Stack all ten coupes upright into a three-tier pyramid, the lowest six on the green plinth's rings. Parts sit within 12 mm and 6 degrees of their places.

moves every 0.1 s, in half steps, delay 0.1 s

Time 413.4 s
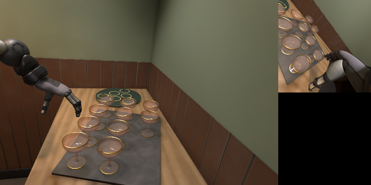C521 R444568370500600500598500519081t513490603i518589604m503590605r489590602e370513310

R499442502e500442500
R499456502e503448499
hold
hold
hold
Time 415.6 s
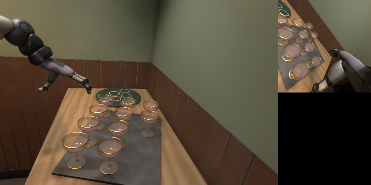C521 R447558385500600501597500524081t513469588i518610590m503611591r489611588e380504325

B529543554
R499498502 B532549561
B535553566
B537556569
B538558572
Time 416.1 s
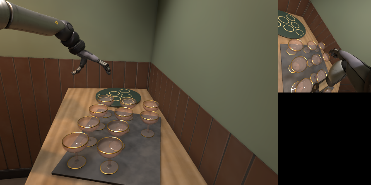C521 R453559444500600500589500545081t513469588i518610590m503611591r489611588e401504372

B537559573
B537558572
B536556570
B535553566
B532549561
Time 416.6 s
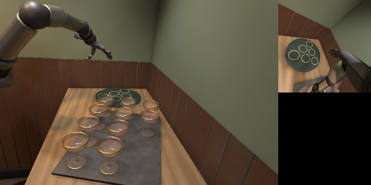C521 R442559515500600500575500567081t513469588i518610590m503611591r489611588e410504431

B529543554
B525537546
B521530538
B515522529
B510514518
